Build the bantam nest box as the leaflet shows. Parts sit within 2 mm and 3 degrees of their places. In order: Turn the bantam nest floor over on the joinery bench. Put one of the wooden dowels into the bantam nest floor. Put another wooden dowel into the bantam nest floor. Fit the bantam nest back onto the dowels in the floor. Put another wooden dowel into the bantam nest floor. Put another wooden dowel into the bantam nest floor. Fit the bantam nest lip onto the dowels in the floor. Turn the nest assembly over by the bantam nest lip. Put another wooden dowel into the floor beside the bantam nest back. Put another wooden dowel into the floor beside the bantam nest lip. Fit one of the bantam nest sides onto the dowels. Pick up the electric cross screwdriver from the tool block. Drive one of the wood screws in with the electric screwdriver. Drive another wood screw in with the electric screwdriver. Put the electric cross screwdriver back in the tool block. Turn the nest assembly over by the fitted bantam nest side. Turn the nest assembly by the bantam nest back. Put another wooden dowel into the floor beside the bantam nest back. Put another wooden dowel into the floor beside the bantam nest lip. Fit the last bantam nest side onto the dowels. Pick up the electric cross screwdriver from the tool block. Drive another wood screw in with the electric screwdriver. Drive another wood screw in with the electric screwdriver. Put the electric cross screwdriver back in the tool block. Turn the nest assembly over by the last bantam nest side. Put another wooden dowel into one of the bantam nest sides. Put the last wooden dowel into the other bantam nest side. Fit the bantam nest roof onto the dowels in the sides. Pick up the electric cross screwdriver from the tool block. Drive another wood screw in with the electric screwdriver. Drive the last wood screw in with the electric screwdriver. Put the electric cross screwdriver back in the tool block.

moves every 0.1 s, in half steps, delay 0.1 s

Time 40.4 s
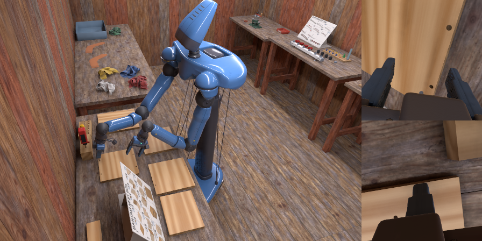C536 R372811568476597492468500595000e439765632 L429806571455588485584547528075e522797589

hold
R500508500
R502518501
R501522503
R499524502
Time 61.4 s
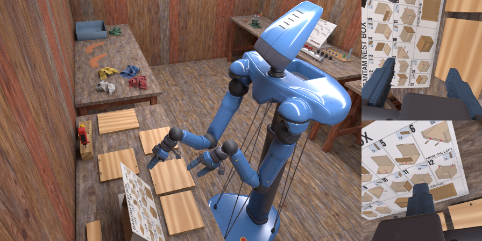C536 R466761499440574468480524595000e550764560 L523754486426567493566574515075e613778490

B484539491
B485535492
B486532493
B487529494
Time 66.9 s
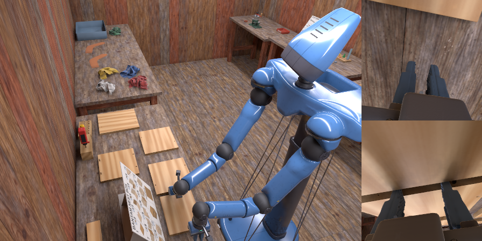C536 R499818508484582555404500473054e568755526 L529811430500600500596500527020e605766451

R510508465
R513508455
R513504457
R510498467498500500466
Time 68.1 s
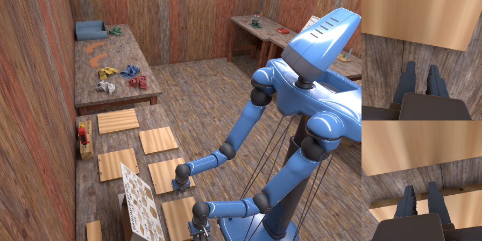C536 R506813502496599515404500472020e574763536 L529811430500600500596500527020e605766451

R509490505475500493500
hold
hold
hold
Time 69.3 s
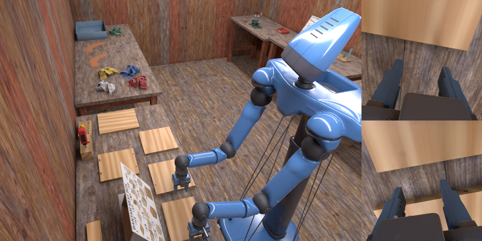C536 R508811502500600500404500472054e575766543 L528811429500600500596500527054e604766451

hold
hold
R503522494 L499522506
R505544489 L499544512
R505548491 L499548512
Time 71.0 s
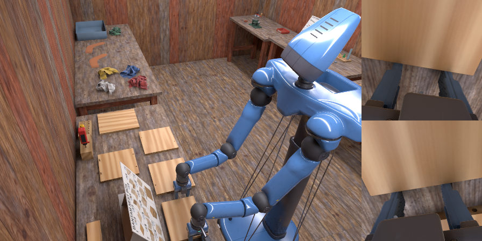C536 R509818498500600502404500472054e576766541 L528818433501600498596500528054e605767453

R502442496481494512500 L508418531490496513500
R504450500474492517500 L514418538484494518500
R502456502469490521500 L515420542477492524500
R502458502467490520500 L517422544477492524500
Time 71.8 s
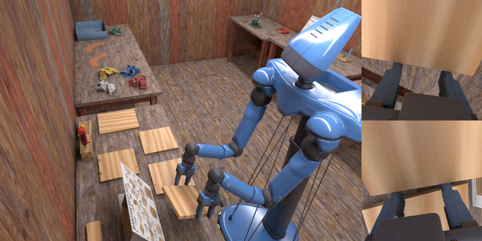C536 R507798504474590466413462468054e590775555 L535782445475589462587538532054e617773465

R501454494470490519500 L515432544479494522500
R501458492474490517500 L512444540482496520500
R501464490478492514500 L508458533486498517500
R505476489 L501478522495500509500
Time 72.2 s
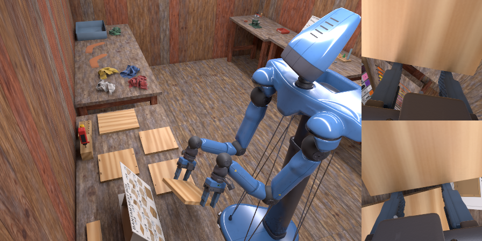C536 R506792506465580452420448471054e595776559 L539771450467579448580552529054e620774469

hold
hold
R508490487 L495498511
R508482487494496499500e500490500 L494490513e498490502
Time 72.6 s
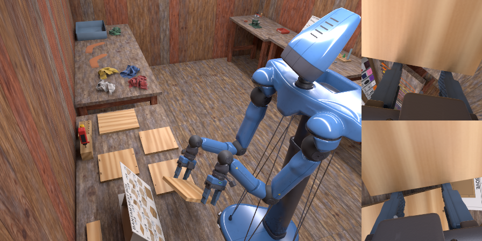C536 R505791505464579450421446472054e596776559 L540769451466577446579554528054e620774470

R508466487e500476500 L494476513e500476502
R507450489e500464498 L494462513e498462502
R510440487e496458498 L495450511e494456503
R508440487e496458498 L495450511e494456503
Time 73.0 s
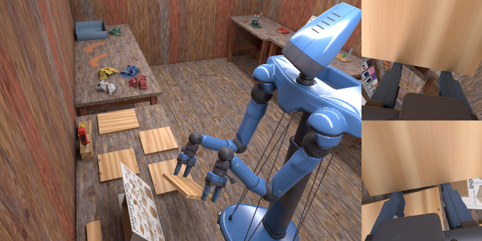C536 R505782506464578449421446472054e595769559 L540761451466577446579554528054e619767470

R508446487e498458498 L495456511e498458502
R508450487e500460500 L495460511e500458502
R508454487e502460500 L495462511e500460502
R510458487e504462500 L494466513e502462500
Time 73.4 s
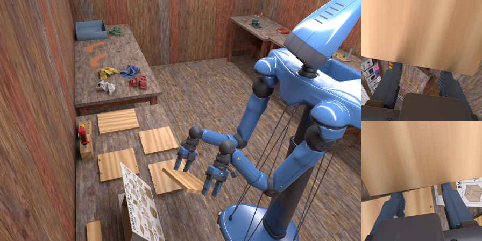C536 R505773505464578449421445472054e595760559 L540751451466577446579555528054e619757470

R510466487e506462501 L495476511e508464499
L495490511
hold
hold
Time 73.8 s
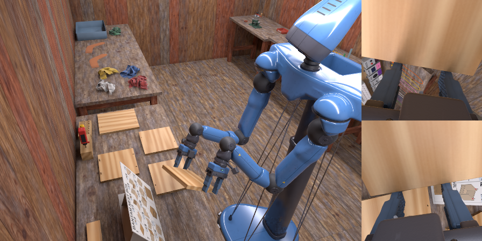C536 R506770506464578449421446472054e596755560 L540748451466577446579554528054e620753470

hold
hold
hold
B501498500
B504494500
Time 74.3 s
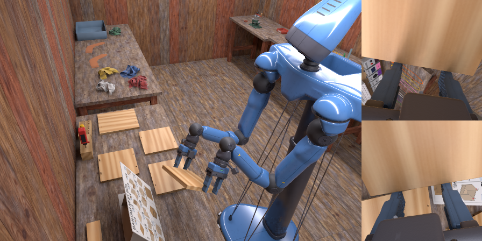C536 R505770506464578449421446472054e596755560 L540748451466577446579554528054e620753470

B508488500
B512482500
B516476500
B520470500
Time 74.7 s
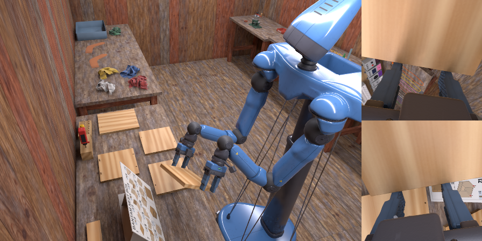C536 R500769510464578449421445472054e589755565 L534748455466577446579555528054e613753475

R505492491 B523465500
B526461500
B529458500
B531454501
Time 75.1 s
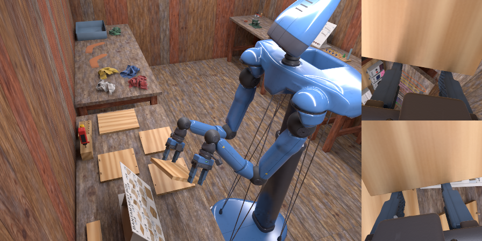C536 R487769520464578449421446472054e577755574 L521748466466577446579554528054e601753484

B533451501
B535448500
B536446500
B537445500
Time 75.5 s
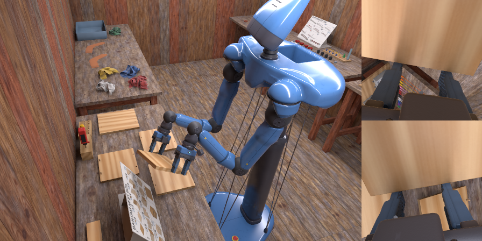C536 R463769538464578449421446472054e550755595 L497748484466577446579554528054e575753505

B538444500
B538443500
B537444501
B536445501
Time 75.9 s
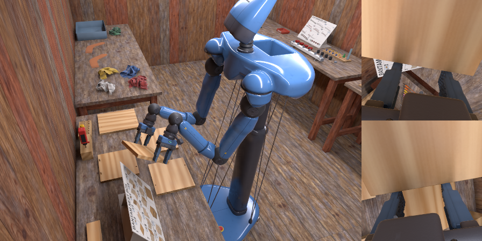C536 R439770557464578449421446472054e526755613 L473748502466577446579554528054e551753524

B535447500
B534450500
B532453500
B530456500
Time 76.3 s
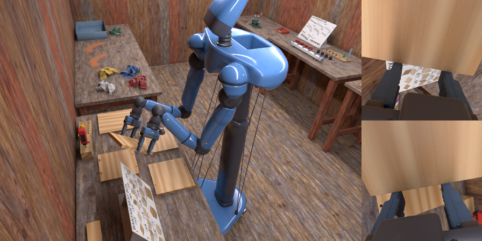C536 R419770572464578449421446472054e510755626 L454748518467577446579554528054e534753536

B527460500
B524464500
B520469500
B517474500
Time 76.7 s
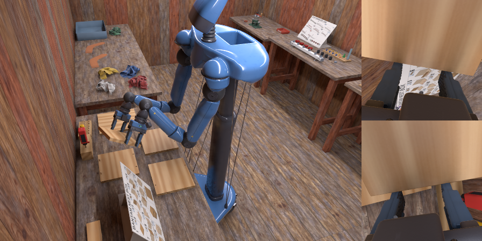C536 R400770587465578449421446472054e489755642 L434748532467577446579554528054e514753552

B514480500
B510485500
B506491501
hold
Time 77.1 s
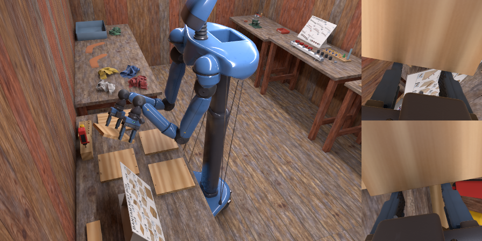C536 R392770593465578449421446472054e482755647 L426748539467577446579554528054e507753557

hold
hold
hold
hold
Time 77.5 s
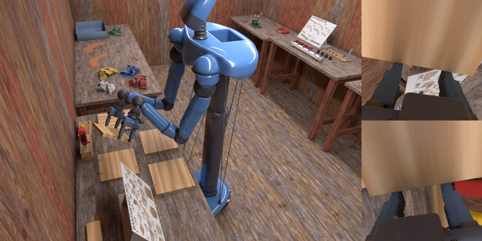C536 R392769592464578449421446471054e482755647 L427748538466577446579554529054e507753557

hold
hold
hold
hold
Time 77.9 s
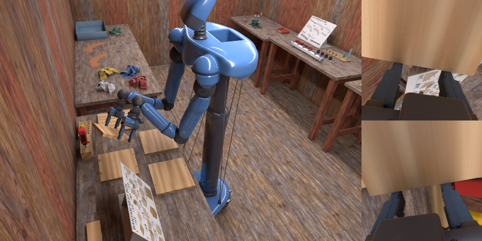C536 R392770593465578449421446471054e482755647 L426748538467577446579554528054e507753557

hold
hold
hold
R483488476496500503500 L468502498503504506500
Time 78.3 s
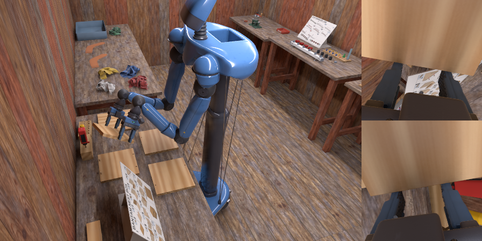C536 R392769593464578449421446471054e482755647 L427748538467577446579554529054e507753557

R454486462497502510500 L440504483503506512500
R435486454494502513500 L420510474502508516500
R427490453494502515500 L413516471502510518500
R433498458493506523500 L417528474501512526500
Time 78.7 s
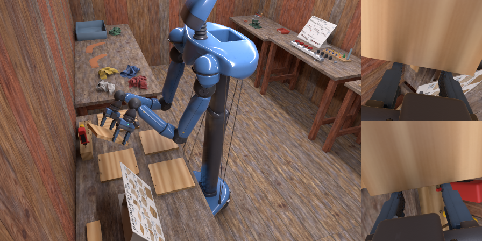C536 R380769587457575450425440474054e474753643 L414750532459574446575561526054e503752555

R446506465490508531500 L428538479498514532500
R467512474490510533500 L447546488498516536500
R482514482492510535500 L460548495497518538500
R492518485492510535500 L470552498498518536500
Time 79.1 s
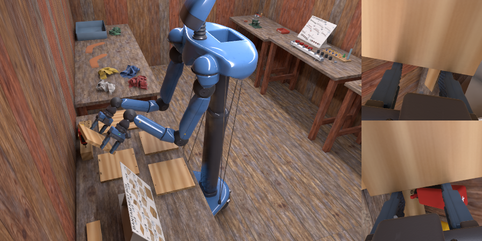C536 R368772583437562452438424482054e477754643 L401759525440561448562577518054e512755552

R497522488492510535500 L474552501498516536500
R501524490494510536500 L473554503498516536500
R503524492494510534500 L475550505498518536500
R507522493494508532500 L479544506498516532500
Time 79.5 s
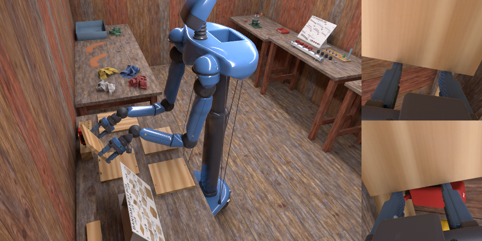C536 R366778583419542458458410490054e485756645 L396771523422541453541590510054e522757551

R509518493495506528500 L483538506497514528500
R509512491495504522500 L487526509497512522500
R507506489496502518500 L489518511500510516500
R507502489496500514500 L489512511500510514500
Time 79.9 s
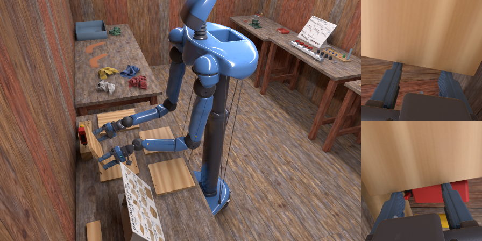C536 R366783584411525463475403495054e487756646 L393779522413525458525597505054e524757551

R508502487497498510500 L491508511499508510500
R506502487497498508500 L491506511499508508500
R506500487497498508500 L491504511499508508500
R506500487497498508500 L491504511499506508500
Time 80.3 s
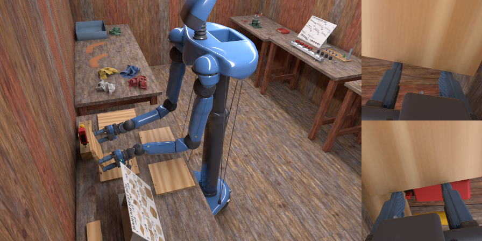C536 R366785584409519465481402496054e487756645 L392782521410519461519598504054e523757551

R506498487497498508500 L491504511499506508500
R505500489499498508500 L491504511499506508500
R505500489499498510500 L492506513501508508500
R505502489497500510500 L491506511499508510500
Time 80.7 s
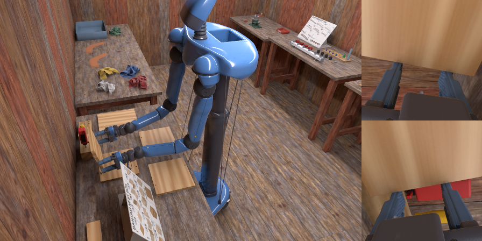C536 R366786584407514466486401497054e487756645 L391785521409514462514599502054e522757550

R508502487497500510500 L489506511499508510500
R507502489499498510500 L489508511499508510500
R508502487499498510500 L491510511499508510500
R505506489499500510500 L491512509499508510500
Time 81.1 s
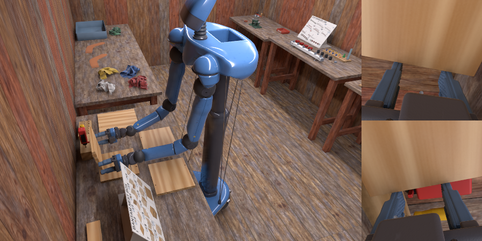C536 R367788585405508468493400499054e485756644 L390787521407507464507600501054e519756550

R505510489499500512500 L489516511499508510500
R505518489499498510500 L488524513499508510500
R506524487499498506500 L492528513
R506516487 L494516513
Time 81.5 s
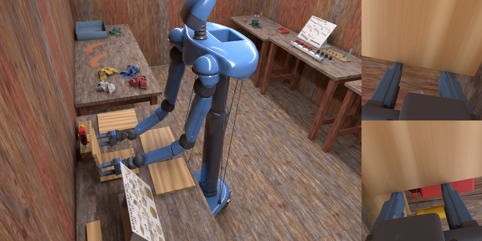C536 R367793585404501471499400499054e482755641 L389793520406501467500600500054e514755549

hold
hold
hold
L494494513
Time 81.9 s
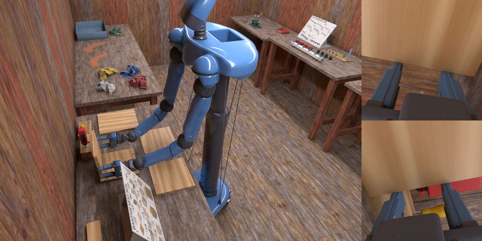C536 R367794585404501471499400499054e481755641 L389795520406500467500600500054e513755549

R504496486500496504500 L492496513500504502500
R499500490497496508500 L490502517497504506500
R497504494497494510500 L489504521497504510500
R499502492 L491502521
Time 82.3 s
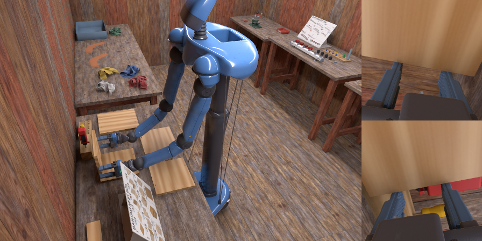C536 R367795585404499471501400500054e480754640 L388795521406498467498600499054e512754549

hold
hold
R506492485500496502500 L496492514
hold
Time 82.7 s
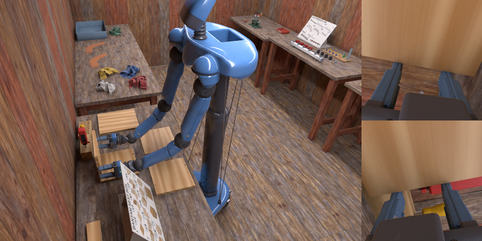C536 R366796586404496471504400501054e478754639 L388796521406496467496600499054e509754549

hold
hold
R506496487 L494496513
R506496487 L494498513500504502500
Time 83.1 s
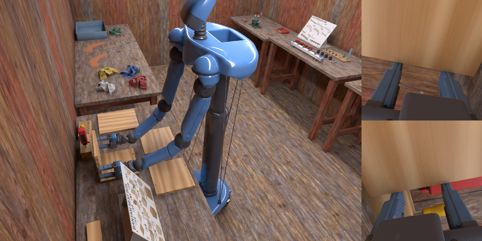C536 R366796586404496471504400501054e478754639 L388796521406496467496600499054e509754548

R506498487 L494498513
R504500486 L496500514
R504504486 L496502514
R504504486 L494504513
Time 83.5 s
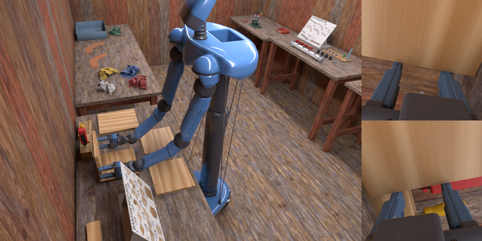C536 R366797586404496471504400501054e478753639 L388797521406496467496600499054e508753548

R504500486500496502500 L492500513
R504500486 L494500513
hold
hold
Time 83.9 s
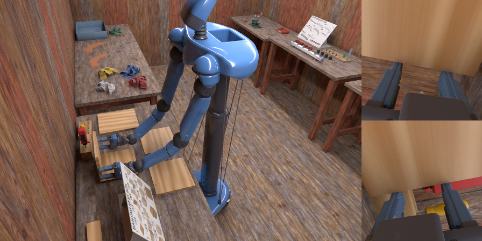C536 R366798586404495471504400501054e476753638 L388798521406495467495600499054e506753548

R504488486 L494488513
R506476487500496502500 L494478515
R507476491 L498476518
R511484493 L501484522
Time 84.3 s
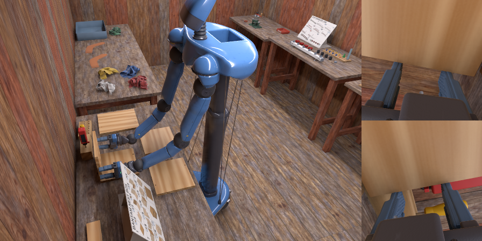C536 R366797586404496471504400501054e478754639 L388797522406496467496600499054e509754549

R511490493
R507492489500496500500
hold
L494492513
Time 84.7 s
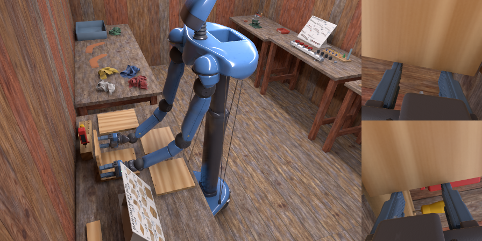C536 R367796587404496471504400501054e480754640 L389796523406496467496600499054e510754549

hold
hold
R504488486 L496488514
R502486484 L494486513
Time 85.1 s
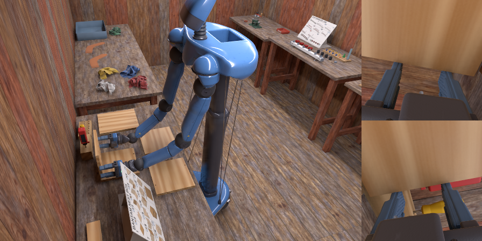C536 R367796587404496471504400501054e480754640 L389796523406496467496600499054e510754549

R493488473500490500500 L493488505500500500500
R484490464500486500500 L492490499500496500500
R487492470 L492492503500498500500
R496492479500494500500
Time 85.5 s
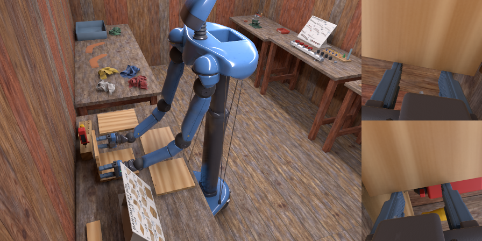C536 R364796584406496467504400501054e476753639 L388796520407496463496600499054e510754549

hold
hold
hold
R506492487
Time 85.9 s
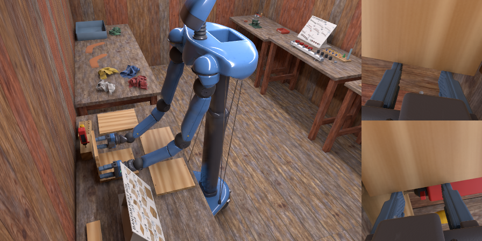C536 R364795584406496467504400501054e476753638 L389795520407496463496600499054e510754549

hold
R506496487 L494496513
R506498485 L494498513
R506500485 L494500513
R506502485 L494502513
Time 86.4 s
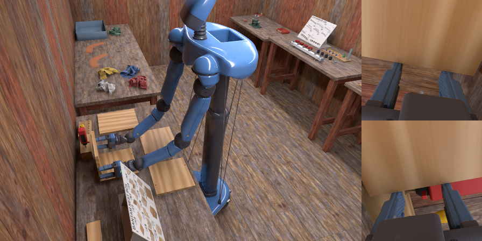C536 R364796584406496467504400501054e475753638 L388796520407496463496600499054e509754549

R504502486 L494502513
R504500486 L494498513
R506498487 L494498513
R506498487 L494498513
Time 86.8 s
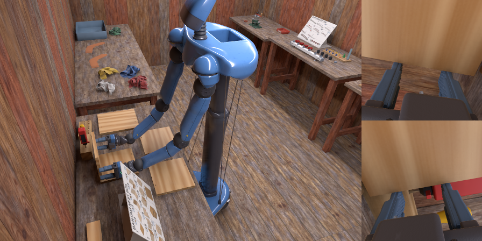C536 R364798584406497467503400501054e474752637 L388798520407496463497600499054e508753549

R506500487 L494500513
hold
hold
hold
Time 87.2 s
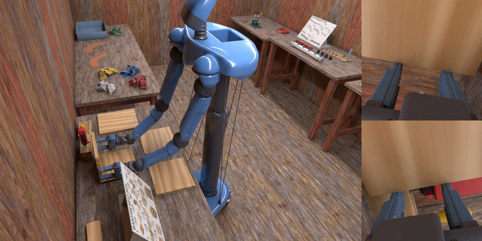C536 R364798584406496467504400501054e473752637 L389798520407496463496600499054e507753549

R506504487 L494504513
R506508487 L494508513
hold
hold
R503504494 L495502505500502498500
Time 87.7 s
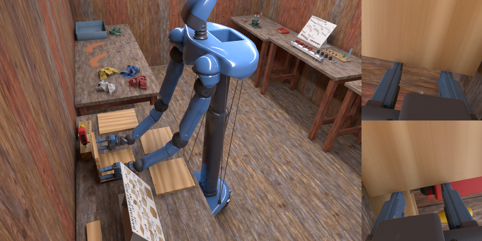C536 R364799584406495467504400502054e472751636 L388799520407495463496600498053e505752548

R498500502500498500500 L496500498
R493498511500502500500 L499498488500500500500
R490492519500504500500 L505496478500496502500
R494494513 L504496486
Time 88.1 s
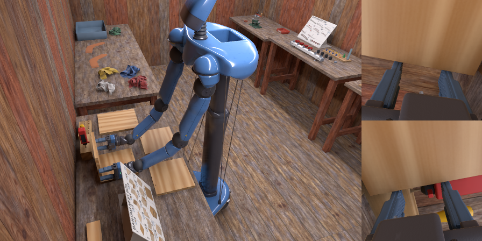C536 R363799585406496467504400501054e473752637 L388799518408496462496600499054e506753548

L502496496
hold
hold
hold
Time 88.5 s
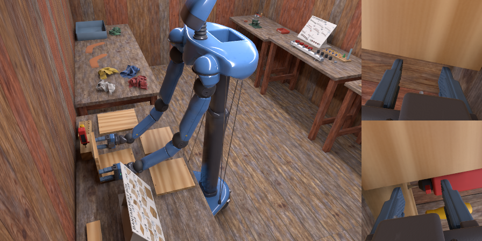C536 R363798587405496468504400501054e473752637 L389799517408495461496600499054e506753548

hold
R523500509
R544500515500502500460
R539496515500508500460
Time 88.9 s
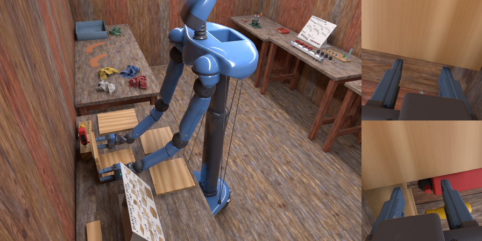C536 R366799588405496468504400501054e479754640 L389799517408496461496600499054e506753548

R519484510500516500460 L506498501
R503478506500522498500 L523500509
R496476503500526496500 L539502515500498498460
R490468503500526496460 L532502506504488498460
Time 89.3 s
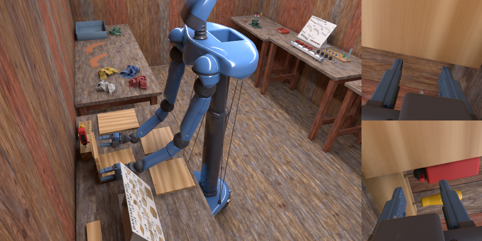C536 R369795590402497481503400501036e482755640 L392799519408496461496600499054e512755549

R488462503503528492471 L513498491510478501460
R485460504503530488500 L498492482512472499500
R483458506504530484500 L493486477513468493500
R483456508507530479500 L488478478511466489460
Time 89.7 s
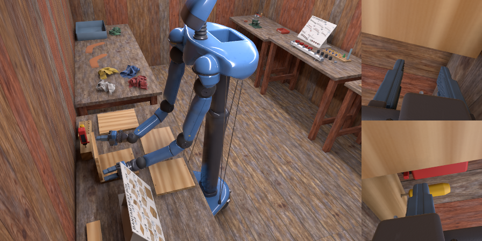C536 R366786591400504503496400499000e481754637 L395798516416500446497600505035e511754551

R483452510507530473500 L488468480510468487472
R483444510506528466500 L490460483510470483500
R485440508507526459500 L494456485513474477500
R485438504506520450500 L497452488515478472500
